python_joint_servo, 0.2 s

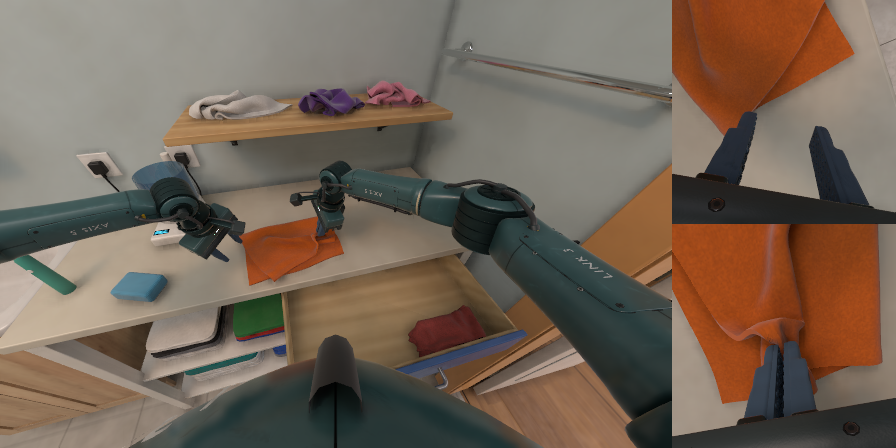R joints 79 2 -93 54 -95 65 -62, 586 44 937, 16 22 -96, 89 38 23, 3. L joints 84 60 -97 108 -108 66 -63, 489 269 969, 29 -6 -96, -86 42 -28, 45. Torso joints 471. Base. Head 0 43. Camera 112 0 1405, 73 0 -68, 0 -100 0
right.servo_j([1.387, 0.043, -1.631, 0.934, -1.667, 1.132, -1.087])
right.gripper.move(0.003)
left.servo_j([1.465, 1.052, -1.693, 1.885, -1.884, 1.152, -1.106])
left.gripper.move(0.045)
torso.move(0.471)
base.move(0.000, 0.000, 0.000)
head.move(-0.001, 0.749)

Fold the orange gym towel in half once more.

right.servo_j([1.389, 0.043, -1.632, 0.939, -1.672, 1.128, -1.080])
right.gripper.move(0.004)
left.servo_j([1.463, 1.054, -1.689, 1.883, -1.876, 1.150, -1.094])
